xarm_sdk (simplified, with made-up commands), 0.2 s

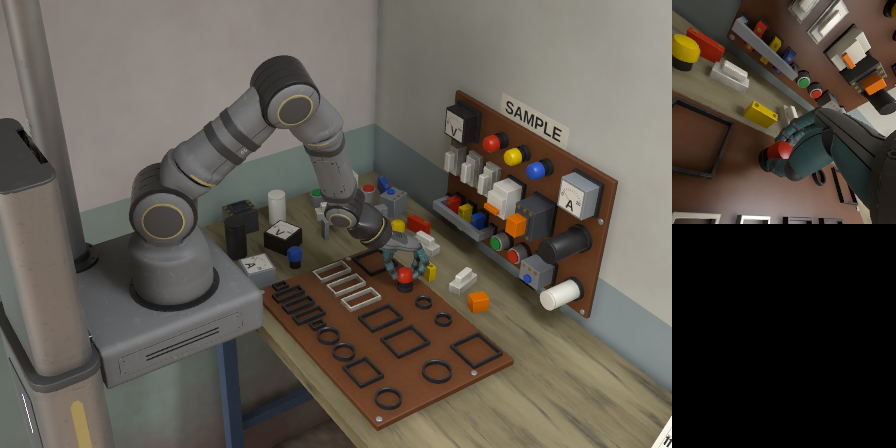R 499 -60 46, 9 -1 -100, 92 -39 9, 22, tips 12 21 104, 18 54 105, 4 57 105. Base. Camera -361 -1138 1081, 45 70 -56, 84 -54 0
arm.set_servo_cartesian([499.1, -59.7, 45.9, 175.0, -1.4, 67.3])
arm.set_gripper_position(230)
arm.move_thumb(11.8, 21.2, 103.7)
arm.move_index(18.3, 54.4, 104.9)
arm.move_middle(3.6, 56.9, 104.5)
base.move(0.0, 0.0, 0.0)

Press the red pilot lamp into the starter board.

arm.set_servo_cartesian([497.9, -59.2, 31.4, 175.4, -1.4, 67.3])
arm.set_gripper_position(74)
arm.move_thumb(16.1, 46.7, 94.9)
arm.move_index(16.7, 37.7, 99.3)
arm.move_middle(3.8, 47.2, 101.1)
base.move(-0.2, 0.1, 0.0)
